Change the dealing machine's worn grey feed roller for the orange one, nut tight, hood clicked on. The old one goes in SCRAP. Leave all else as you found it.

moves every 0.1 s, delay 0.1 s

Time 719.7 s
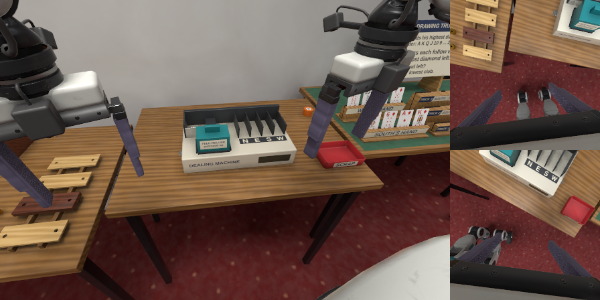C541 R558567332500600500589500545128e620516293 L447568305500600500589500546128e398509249 E473541

hold
B500500497
B501500490
B502500480
B504500470
R501500500 B505500460
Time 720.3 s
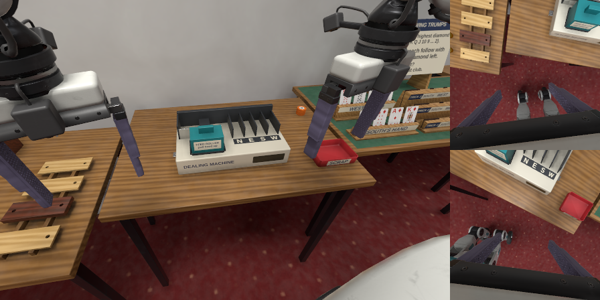C541 R558567332500600500589500545128e620516293 L447568305500600500589500546128e398509249 E473541

L501500501 B506500452
B506500444
B507499437
R501500499 B507499432
B508499427
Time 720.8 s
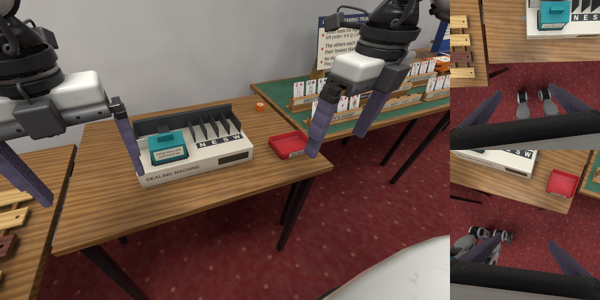C541 R558567332500600500589500545128e618516296 L447568305500600500589500546128e398509245 E473541

B509500424
B509500422
B509499422
R501500500 L501500500 B508499422
B508499424
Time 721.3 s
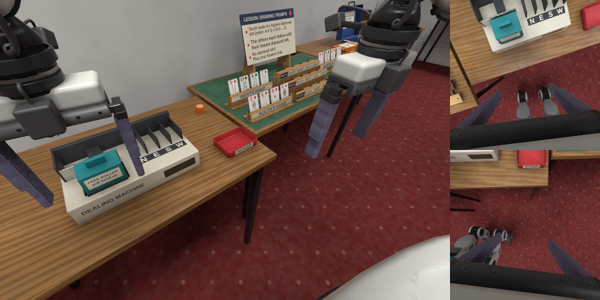C541 R558567331500600500589500545128e620517293 L447568305500600500589500546128e399509249 E473541

B508500427
B508500432
R499500500 B507500438
B506499445
B505499452
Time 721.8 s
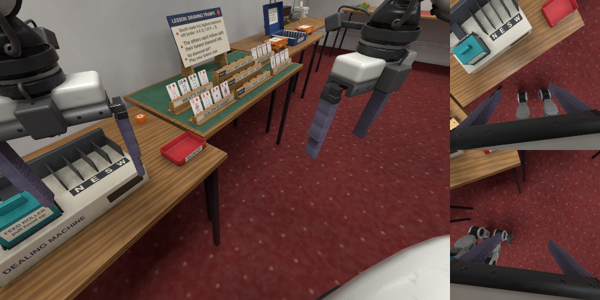C541 R558567331500600500589500545128e619517295 L447568305500600500589500546128e398509246 E473541

B505500461
R499500500 L499500499 B504500470
B502500480
B501500490
R500500500 B504500498
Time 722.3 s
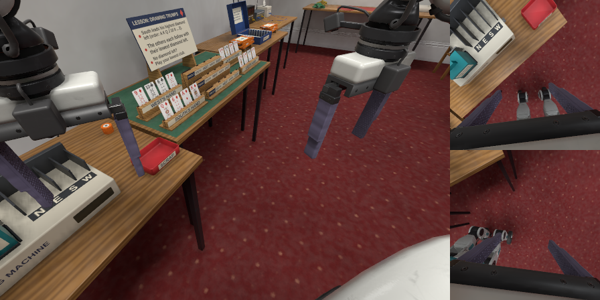C541 R558567332500600500589500545128e620516293 L447568305500600500589500546128e398509249 E473541

L499500500 B513500501
B525500501
B538500500
B548500500
B556500501
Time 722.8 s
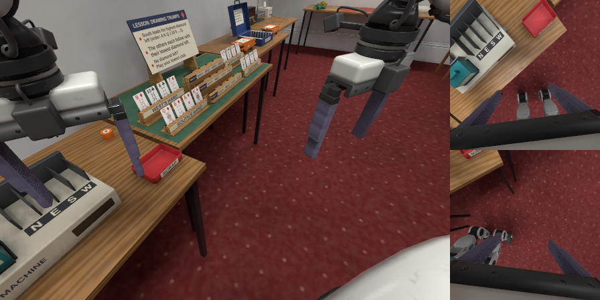C541 R558567332500600500589500545128e621516291 L447568305500600500589500546128e399509246 E473541

R499500501 B561500501
B562500500
B561500500
B558500501
B552500501
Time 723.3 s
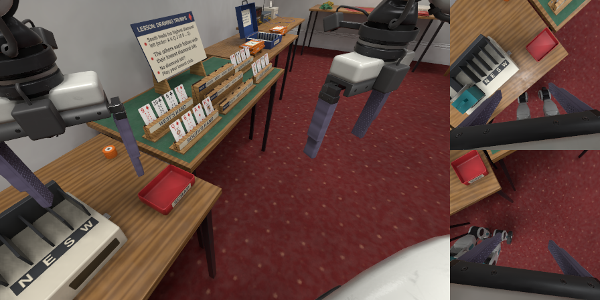C541 R558567332500600500589500545128e620516293 L447568305500600500589500546128e398509248 E473541

B543500500
B532500500
B519500500
B507500501
B501500506
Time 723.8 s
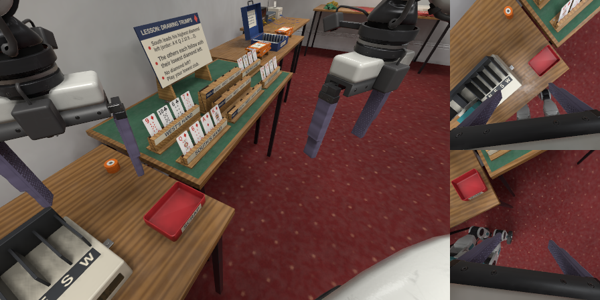C541 R558567332500600500589500545128e620516292 L447568305500600500589500546128e399509248 E473541

B501500516
B503500528
R498500501 L498501501 B505500540
L498500500 B506501550
R499500500 L499500499 B507501558
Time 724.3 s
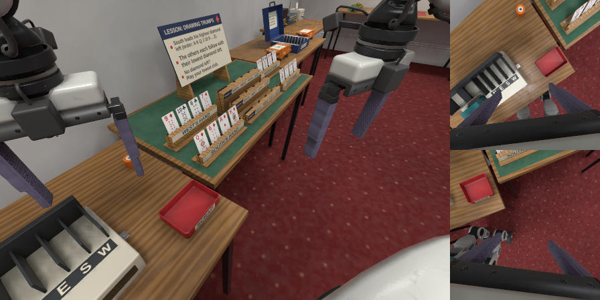C541 R557567332500600500589500546128e621516291 L447568305500600500589500546128e399509250 E473541

L499500499 B507500564
B507500570
R500500500 B508500574
B509501576
B508501576
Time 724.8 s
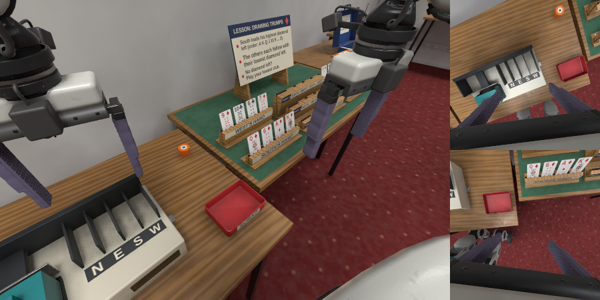C541 R557567332500600500589500545128e622515290 L447568305500600500589500546128e399510251 E473541

B508501575
B508500571
B507500566
B506500559
B505501550
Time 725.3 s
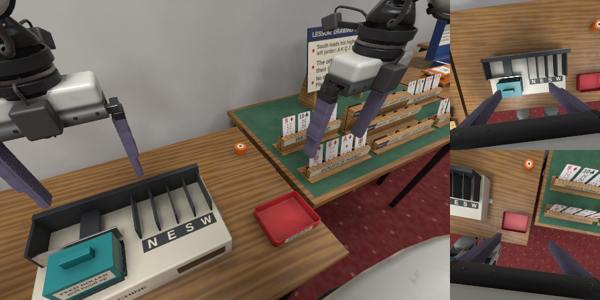C541 R557567332500600500589500545128e622515290 L447568305500600500589500546128e399509250 E473541

B504500540
R501500500 B503500530
B502500519
L501500501
R501500499 L501500501
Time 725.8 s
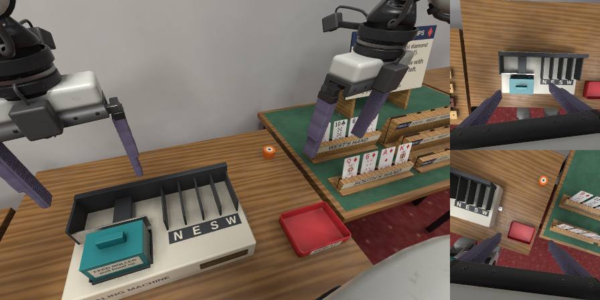C541 R558567332500600500589500545128e620516293 L447568305500600500589500546128e398510248 E473541

hold
hold
hold
E502501
E517506
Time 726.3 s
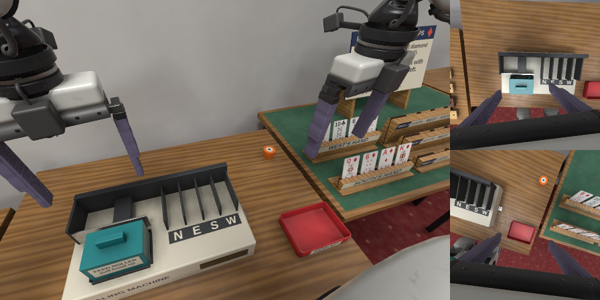C541 R558567332500600500589500545128e620516293 L447568305500600500589500546128e398509249 E473541

E541514
E561521
E561521
E541514
hold
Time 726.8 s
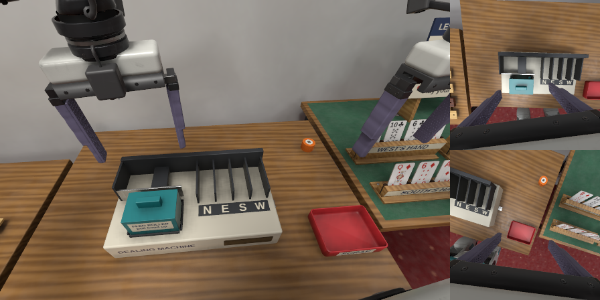C546 R580565316500600500597500523128e632515264 L466566317500600500597500524128e406508273 E487546

hold
hold
hold
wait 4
R500501500500501501500
R501502499500502502500
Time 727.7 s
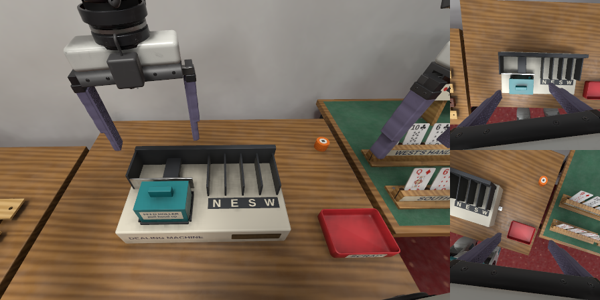C547 R584565313500600500598500519128e633515259 L470566318500600500598500519128e407508278 E489547

R501503499500503502500e502505497
R500503498500504503500e502504495
R499504498500504504500
R499506498500504504500e504512496
R498507498499505505500e504511495
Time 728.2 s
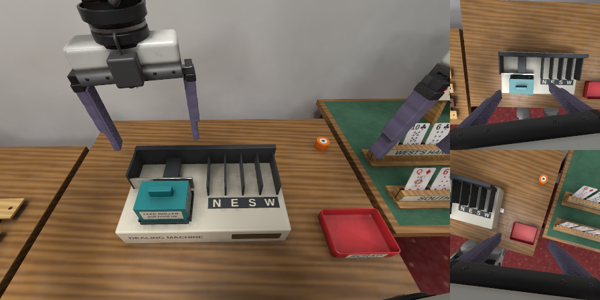C547 R584567312494600500599506512128e635518257 L470566318500600500598500519128e407508278 E489547

R495507498499506506500e504514496
R493508499499505507500e503516498
R491508499499505507500e503517498
R488508499498505508500e502519501
R484509499498504508500e501521505
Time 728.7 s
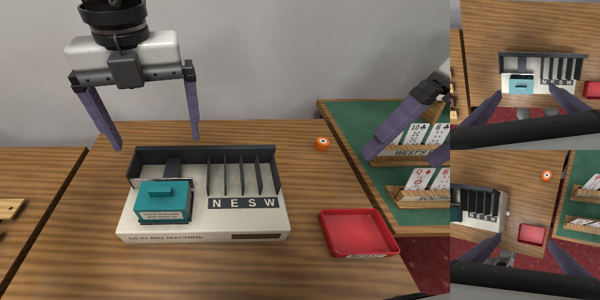C547 R580571311481598500598519502128e636527255 L470566318500600500598500519128e407508278 E489547

R480509500498503508500e499522506
R476507501498502509500e498522509 Le500500500
R473506500498501509500e496521513
R470504500498499508500e494520517
R468503500497498507500e493517519
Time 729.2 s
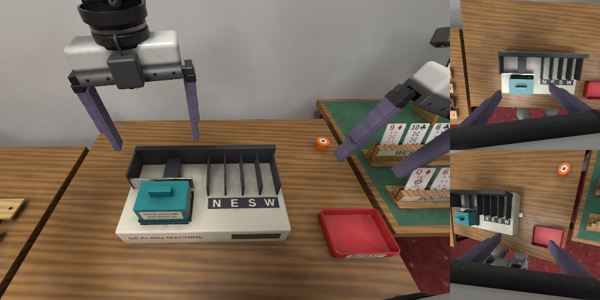C547 R566575311465593496593535497128e635541262 L470566318500600500598500519128e407508278 E489547

R466502500497498506500e490513523
R464500499498497505500e489510524
R464498497498496504500e487507526
R465497495499495502500e486502526
R466497494499494500500e485498527
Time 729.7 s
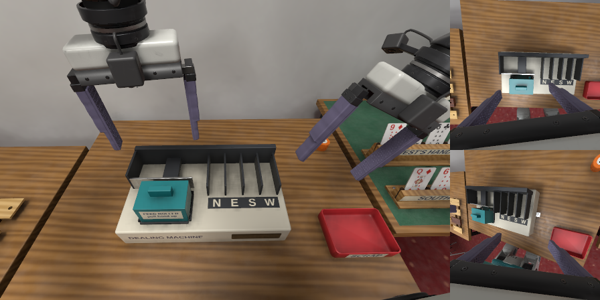C547 R546575310458590489591542502128e628546276 L470565318500600500598500519128e407507277 E489547

R468496494499494499500e484493527
R470496493500494498500e483490526
R473496492501494497500e483486524
R477497492502495495500e482483523
R482498493502496494500e482479520
